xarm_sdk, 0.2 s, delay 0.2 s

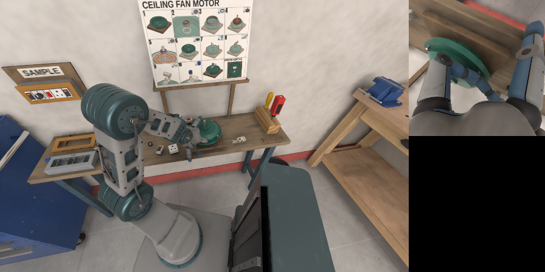R 122 -459 58, -6 -62 -79, 100 -9 0, 0, tips 0 -9 128, 117 0 144, 0 10 129, -116 0 145. Base. Head -78 48. Camera -43 85 701, 14 -66 -74, -98 -21 0
arm.set_servo_cartesian([121.5, -459.0, 58.2, 179.8, 38.2, 84.5])
arm.set_gripper_position(1)
arm.move_thumb(0.0, -8.9, 128.1)
arm.move_index(116.9, 0.0, 144.4)
arm.move_middle(0.0, 10.3, 128.9)
arm.move_ring(-116.0, 0.0, 144.8)
base.move(0.0, 0.0, 0.0)
head.move(-77.9, 47.6)

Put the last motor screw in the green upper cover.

arm.set_servo_cartesian([121.6, -458.9, 58.3, 179.8, 38.2, 84.5])
arm.set_gripper_position(90)
arm.move_thumb(0.0, -20.3, 127.7)
arm.move_index(118.5, 0.0, 142.5)
arm.move_middle(0.0, 20.3, 128.0)
arm.move_ring(-118.1, 0.0, 143.2)
base.move(-0.2, 0.0, 0.0)
head.move(-77.8, 47.6)
